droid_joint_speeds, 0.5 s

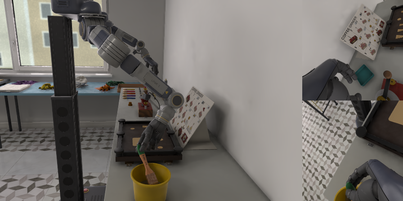R joints 65 72 -126 62 76 -85 -76, 287 -536 149, -42 -79 -45, -32 60 -74, 4, tips 15 36 124, 23 54 125, 6 55 126, -10 41 58, -22 41 52. L joints 87 98 -117 103 123 -32 -48, 411 340 291, 0 0 -100, -76 64 0, 30, tips 15 -24 124, 24 -69 126, 6 -69 125, -10 -40 66, -21 -39 60. Torso joints 769. Base. Camera 239 -1315 555, 10 96 -26, 99 -10 2

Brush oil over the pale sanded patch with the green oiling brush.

[0.12, 0.23, 0.11, 0.32, 0.06, -0.19, 0.05, 1.00, 0.000, 0.000, 0.000, 0.000, 0.000, 0.000, 0.000, 0.000, 0.000, -0.002, 0.003, -0.003, -0.001, 0.002, -0.004, 0.00, 0.00, 0.00, 0.00, 0.00, 0.00, 0.00, 0.68, 0.000, 0.000, 0.000, 0.000, 0.000, 0.000, 0.000, 0.000, 0.000, 0.000, 0.000, 0.000, 0.000, 0.000, 0.000, 0.000, 0.000, 0.000, 0.000]
